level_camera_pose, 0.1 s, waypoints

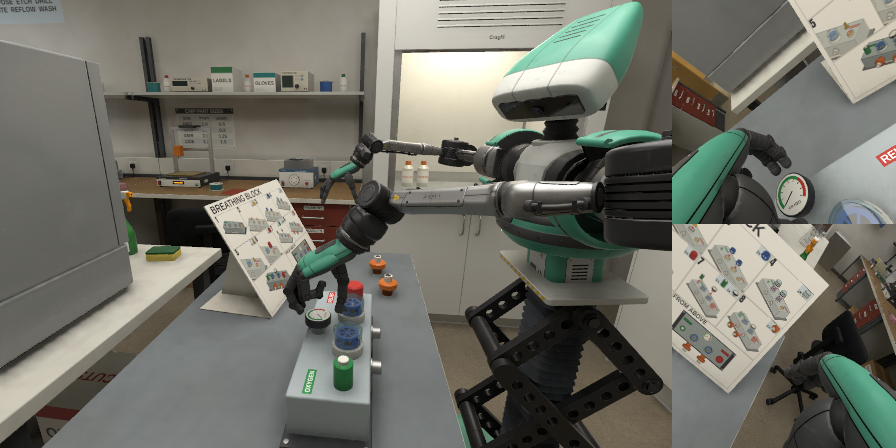R 16 245 1141, 0 100 0, -99 0 11, 96, tips 15 -12 123, 21 106 124, 4 106 125, -13 107 122, -28 104 102. L -27 312 545, 0 100 -2, 100 -1 -7, 54, tips 15 -12 125, 24 -81 125, 6 -81 125, -10 -40 66, -21 -39 59. Base. Camera 438, 0 28 96, 100 -1 0
R504561535500600500401500511096t500500500i500500500m500500500r500500500l500500500 L493578386500600498600499493054t500500500i500500500m500500500r500500500l500500500 B500500500

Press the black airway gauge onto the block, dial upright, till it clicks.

L493581387502600497600498493055t500501500i500499500m500499500r500500501
